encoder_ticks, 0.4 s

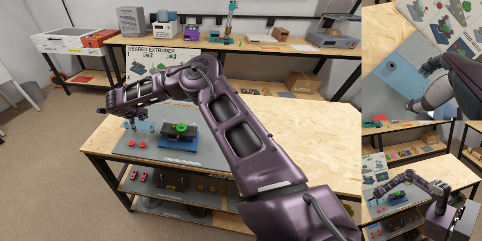R joints 107 10 -124 78 75 -71 106, 612 -50 71, 0 0 -100, 83 -56 0, 53, tips 13 6 105, 19 71 105, 6 71 106, -8 34 51, -18 34 46. Torso joints 603. Base. Head -24 42. Camera 129 -35 491, 68 -30 -67, -40 -92 0
3265,2165,639,2935,2906,1240,3256,53,13,6,105,19,71,105,6,71,106,-8,34,51,-18,34,46,603,0,0,2048,1779,2523

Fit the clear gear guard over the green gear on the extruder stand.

3354,2175,669,2927,2987,1192,3179,38,13,12,105,19,68,105,6,67,105,-8,35,50,-18,34,45,604,0,0,2048,1780,2524
